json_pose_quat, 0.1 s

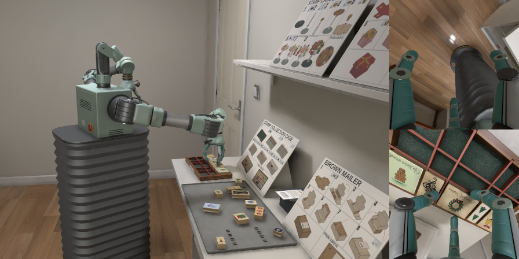R 562 -189 870, -6 -3 -100, 34 94 -5, 70, tips 0 -42 146, 37 23 147, -37 22 147. L 303 331 1114, 0 -1 -100, 76 -65 0, 142, tips 0 82 147, 71 -41 147, -71 -41 147. Base. Camera -599 -1587 1507, 57 78 -25, 81 -58 2
{"right": {"position": [0.562, -0.189, 0.870], "rotation": [0.026, -0.172, -0.984, 0.020], "gripper": 0.070, "thumb": [0.000, -0.042, 0.146], "index": [0.037, 0.023, 0.147], "middle": [-0.037, 0.022, 0.147]}, "left": {"position": [0.303, 0.331, 1.114], "rotation": [0.003, 0.907, 0.420, -0.001], "gripper": 0.142, "thumb": [0.000, 0.082, 0.147], "index": [0.071, -0.041, 0.147], "middle": [-0.071, -0.041, 0.147]}, "base": [0.000, 0.000, 0.000]}

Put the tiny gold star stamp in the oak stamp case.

{"right": {"position": [0.562, -0.189, 0.871], "gripper": 0.077, "thumb": [0.000, -0.046, 0.146], "index": [0.040, 0.023, 0.147], "middle": [-0.040, 0.023, 0.147]}}
